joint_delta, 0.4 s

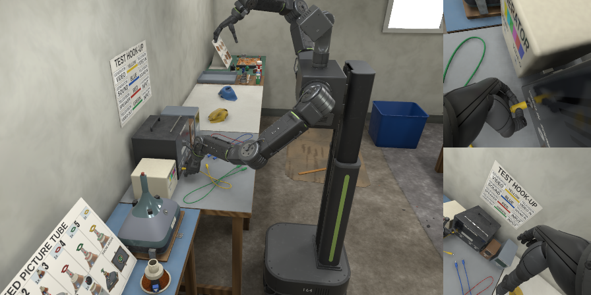R joints -11 141 44 100 120 -71 43, 466 -206 594, 0 0 -100, 100 0 0, 81, tips 13 -10 103, 18 89 104, 3 90 105, -11 90 102, -24 88 86. L joints 46 18 -61 67 32 -63 157, 633 76 41, 54 -59 -60, 1 -71 71, 1, tips 15 -29 90, 15 -49 91, 5 -38 53, -9 -36 47, -18 -35 43. Torso joints 741. Base. Camera 255 1407 911, 13 -87 -48, -99 -14 -1

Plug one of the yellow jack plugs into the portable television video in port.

R499500500499500500499500 L510486502473504506489499t502480487i505520485m500500500r500500500l500500500 B500500500
